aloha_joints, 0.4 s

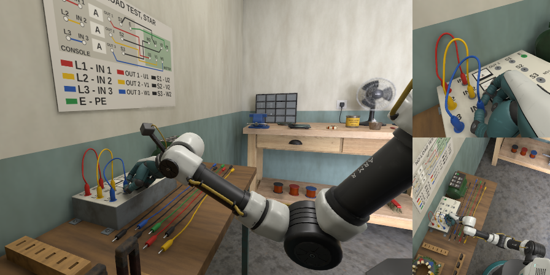R joints 30 17 99 6 -64 70, 648 -333 74, 59 41 -69, 60 -80 4, 1, tips 19 35 106, 18 58 107, 7 45 63, -11 43 56, -22 42 51. Torso joints 246. Base. Camera 291 123 306, 25 -95 -17, -97 -25 -2
[0.515, 0.300, 1.733, 0.104, -1.123, 1.230, 0.01, 0.019, 0.035, 0.106, 0.018, 0.058, 0.107, 0.007, 0.045, 0.063, -0.011, 0.043, 0.056, -0.022, 0.042, 0.051, 0.246, 0.000, 0.000, 0.000]

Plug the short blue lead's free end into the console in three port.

[0.534, 0.300, 1.751, 0.107, -1.161, 1.229, 0.05, 0.019, 0.032, 0.106, 0.019, 0.059, 0.107, 0.007, 0.045, 0.063, -0.011, 0.043, 0.055, -0.022, 0.041, 0.051, 0.246, 0.000, 0.000, 0.000]
